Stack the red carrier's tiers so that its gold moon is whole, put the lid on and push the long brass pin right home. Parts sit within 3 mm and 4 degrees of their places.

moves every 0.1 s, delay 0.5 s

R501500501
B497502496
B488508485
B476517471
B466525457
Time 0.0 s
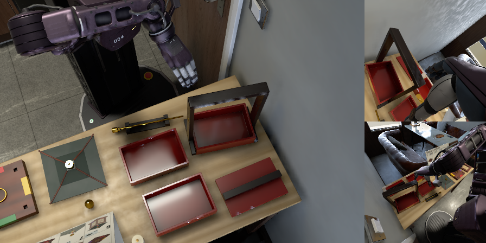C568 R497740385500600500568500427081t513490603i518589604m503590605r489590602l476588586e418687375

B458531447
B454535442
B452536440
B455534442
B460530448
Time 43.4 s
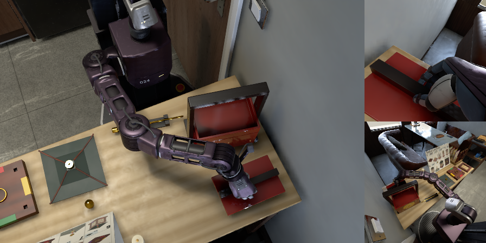C568 R547815325524593528543516411016t514523605i521552605m504552605r490552603l478550592e461780354

R442489493500504500500e447498502
R442488498500504500500e447499506
R443486504500503501500e448493512
R447484517500502501500e449489517
R452482528e452486522
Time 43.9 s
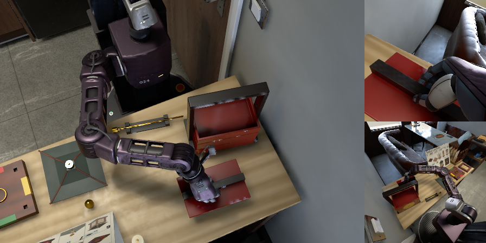C568 R518810321527593526536515408016t514523605i521552605m504552605r490552603l478551592e431775347

R458481537e455482527
R463480543e460481530
R469480548e466481531
R476480552e472482530
R483481555e479481529
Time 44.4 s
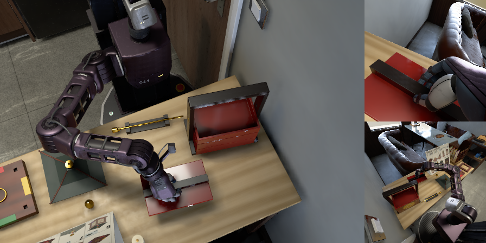C568 R489804321528593524530515406016t514523605i521552605m504552605r490552603l478551592e405772352

R488481557e484484525
R490481557e488487522
R491481557501500500500e491487520
R491482557e492486521
R491483555e495488518
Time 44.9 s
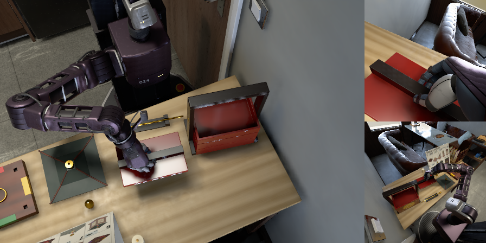C568 R472795343529593523530514406016t514523605i521552605m504552605r490552603l478551592e386764366

R493485546
R495488535
R498493520
hold
R501499501
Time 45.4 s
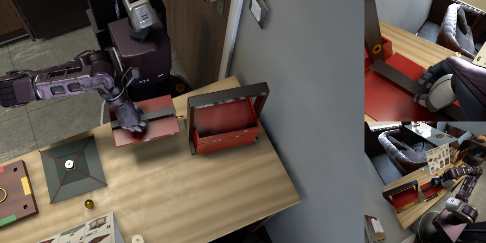C568 R466786371529593523530515406016t514523605i521552605m504552605r490552603l478551592e380756378

hold
hold
hold
hold
R502499500
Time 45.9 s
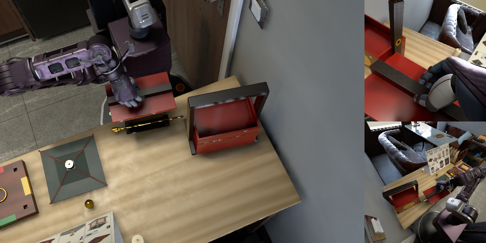C568 R464781386529593524530515406016t514523605i521552605m504552605r490552603l478551592e379753383

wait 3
R515500503
R530500507499501500500
R545501510
R553501512499501500500e550465505
R557501513499501500500e557466508
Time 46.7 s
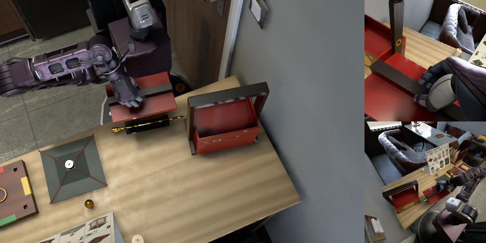C568 R464781385529593524530515406016t514523605i521552605m504552605r490552603l478551592e380752383

R559500513e559471510
R559501514499501499500e561477511
R559501513e560483513
R558501513499501499500e560489512
R557500512499502500500e560497505
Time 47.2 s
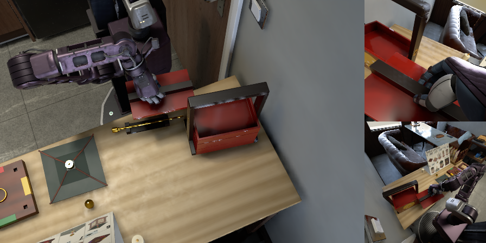C568 R482782389528593523529514405016t514523605i521552605m504552605r490552603l478551592e395741383

R547500511e550502502
R535500508
R519500505
hold
hold
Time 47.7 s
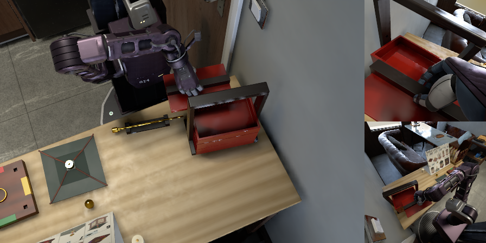C568 R512783395528594520527513405016t514523605i521552605m504552605r490552603l478551592e425730388

R499499499500500499500
R500499500
hold
R501499498
R501500493
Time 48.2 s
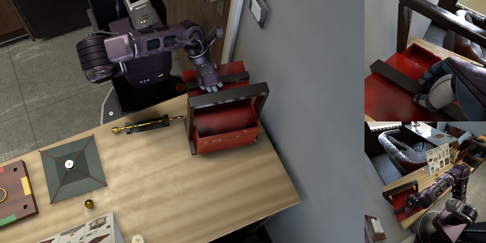C568 R524783398529594520526512404016t514523605i521552605m504552605r490552603l478551592e441731389

R502500488
R503501484
R505502481501500500500
R506504477502500500500
R506505477502500500500
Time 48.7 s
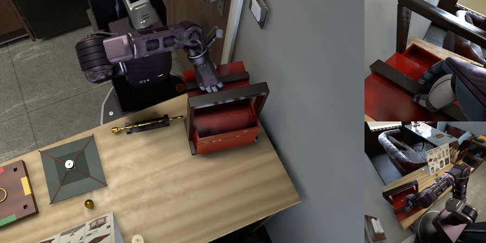C568 R524783397529594520526512404016t514523605i521552605m504552605r490552603l478551592e441731389

R505505480503500500500
R504505485503500500500
R503505490
R502504494501500500500e501501498
R501502498
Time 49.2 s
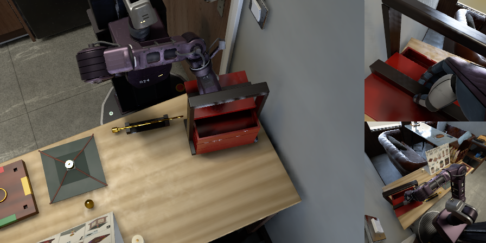C568 R526784388529593522526514405016t514523605i521552605m504552605r490552603l478551592e441734383

R500502499
hold
hold
R500503502498504500500t502521493i498489496m500495498r500497499l500499500
R500504504495507500500t500501500i500500501m500500501r500500501l500501500
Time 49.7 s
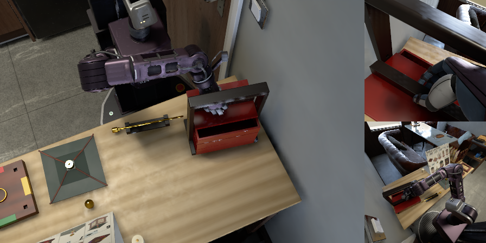C568 R527787382529592525526518405016t514523605i521552605m504552605r490552603l478551592e442737378

R500504505490506499500t500498500i500502500m500502500r500502500l500502500
R501502504487504498500t500496500i500504500m500504500r500504500l500502500
R501500502485503497500t499491499i500511499m500510499r500508499l499513499
R501499499485502497500t499488499i498515499m500514500r500512499l499515499e503493517
R501498496484502497500t499492500i498511500m499510500l500512499e504497510
R501498493484502496500t499498500i497505500r500507500l500507499
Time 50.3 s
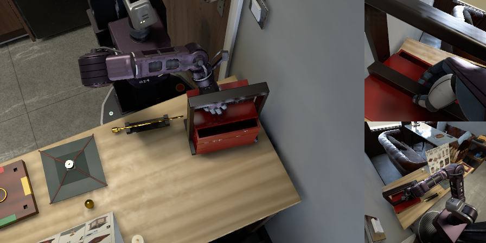C568 R527787382531593519521513403019t514521605i521552606m504553606r490553603l478552593e442735381

R502497491483503496500
R502498490482504496500l499501500
R502499490482505496500t500502500e512498513
R502500490484505496500t500502500e513502505
R502501491490504497500t500503500e511504497
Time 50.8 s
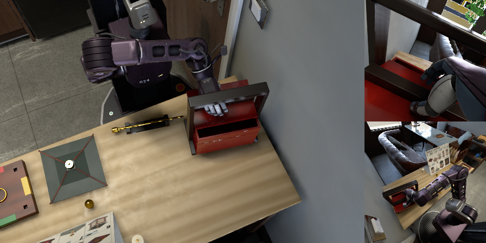C568 R528787380536593493517487402044t513510604i520567605m504566605r490565602l478567592e444732389

R502501492495502498500e507505493
R501501495498501499500e503504491
Re502504491
R500500501t500501500e501504491
R500499505501499501500e500503493
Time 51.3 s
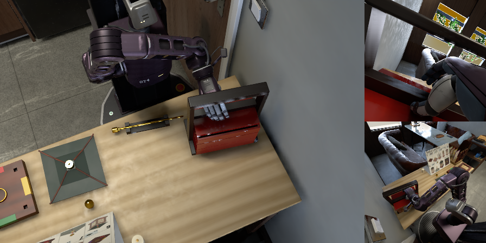C568 R528786375540585465508459409043t513511604i518567605m503567605r490567602l477569591e449730395

R498498510504498501500e496498502
R496496516507498502500t500499500e491493509
R490494521511496503500e484493505
R484494523513495504500e477495498
R476499517511497505500e474493503
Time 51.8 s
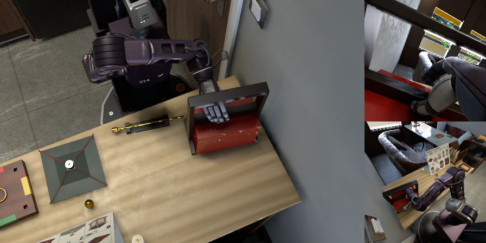C568 R529786373541583462507456410042t513513604i518567605m503567605r490567602l477569591e451733391

R470504511507499506500e473492507
R460508509505501508500e470494504
R452512510505501510500e469500490
R449515508506502512500e473508476
R451518505508502515500
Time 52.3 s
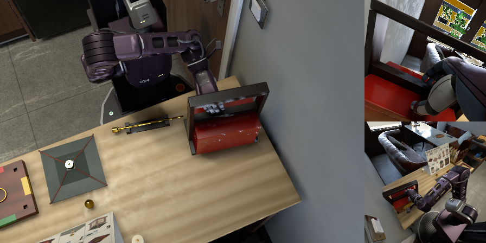C568 R524784382538590478514471405042t513512604i518567605m503567605r490567602l477569591e445730392

R460520502509502517500e482505489
R469520500509502517500e488498503
R481517498507502515500e495496509
R489513497505501511500e500496509
R496507498503501506500e502498506
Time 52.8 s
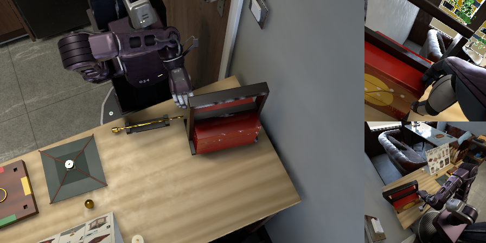C568 R501790387524596487516483403042t513512604i518567605m503567605r490567602l477569591e430729390

Re501499503
hold
R501500500
hold
hold
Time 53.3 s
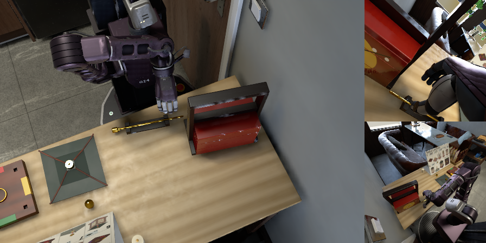C568 R488798387501600499515499401042t513512604i518567605m503567605r490567602l477569591e425729389

hold
Rt500498501i499503501m500496499r500499499
Rt500491501i498510501m500485491r500488495l501494500
Rt500483500i496517500m501474476r501471480l504476494
Rt500481499i496518498m502475464r502469464l506465476
Rt500485498i497512497m502486469r501480462l504472463
Ri498505498m501495481r500494474l502488466
Rr500500488l500498482
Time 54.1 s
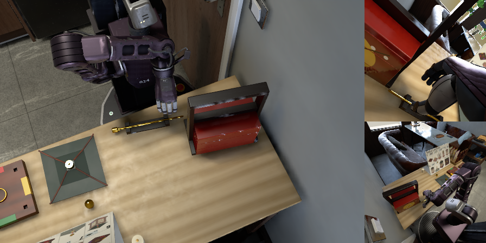C568 R488798387500600500515500401043t513511605i518569606m503565604r490566602l477569592e425729390

Rm500499497r500500496l500501493
hold
Rm500500499r500500499
B499500500
Rr500500499 B493497500
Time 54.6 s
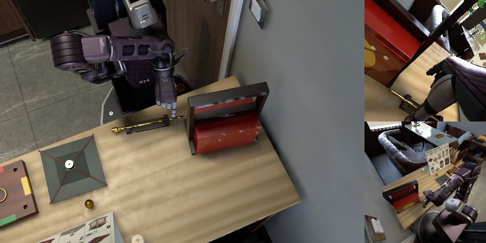C568 R488798387500600500515500401059t513490603i513586605m505537564r491534559l482532554e425729390

B481491500
B467484500
B456479499
B451477499
B452478500
B458481500
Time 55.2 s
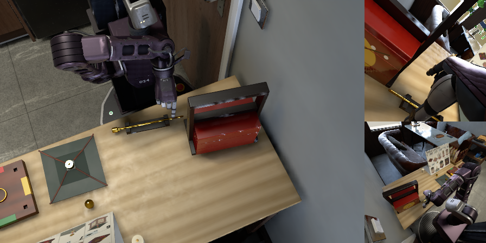C568 R488799387499600500515500401060t513489603i513586605m505536562r491534556l482533550e424729391

B469486500
B482491500
hold
hold
hold
